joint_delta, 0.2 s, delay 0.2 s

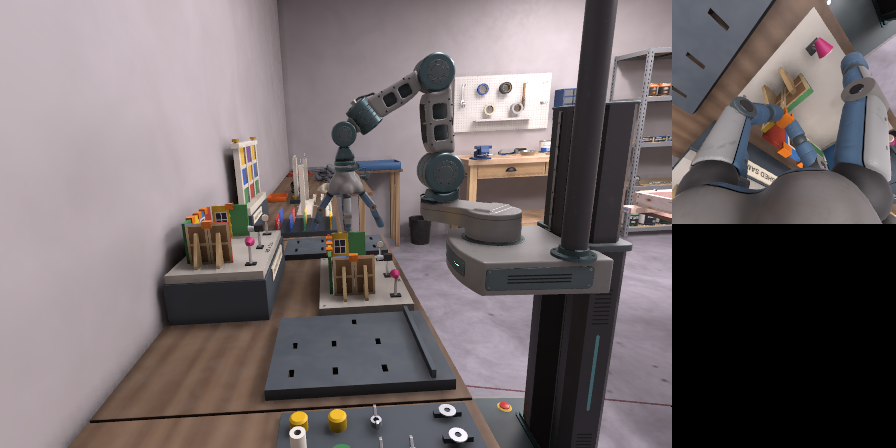R joints 47 -51 -3 130 0 52 -90, 445 -102 123, 0 0 -100, -7 100 0, 9, tips 0 -14 155, 98 0 156, 0 14 156, -97 0 156. Torso joints 577. Base. Camera 421 988 402, 5 -97 -24, -100 -4 -5

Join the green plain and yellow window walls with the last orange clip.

R503503500505490493507491t500524484i500500500m500463471r500500500 B500500500
